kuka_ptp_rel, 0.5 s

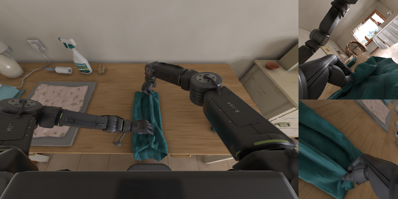R joints 76 1 -101 43 97 -64 -46, 580 -9 830, -3 -43 -90, 7 90 -44, 0, tips 14 34 106, 19 45 106, 3 42 106, -10 38 102, -23 40 92. L joints 67 45 -121 114 38 20 10, 310 -9 848, 0 -64 -77, 0 77 -64, 0, tips 12 -33 104, 18 -42 106, 3 -40 106, -10 -38 102, -24 -40 92. Torso joints 742. Base. Head 0 54. Camera 127 1 1402, 58 0 -81, 0 -100 0

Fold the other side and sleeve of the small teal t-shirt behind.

R: PTP_REL {A1 -1.02, A2 -1.96, A3 0.31, A4 -3.08, A5 -0.02, A6 -0.02, A7 -1.64}
L: PTP_REL {A1 -0.28, A2 0.22, A3 -1.07, A4 -1.44, A5 -0.94, A6 1.85, A7 0.21}
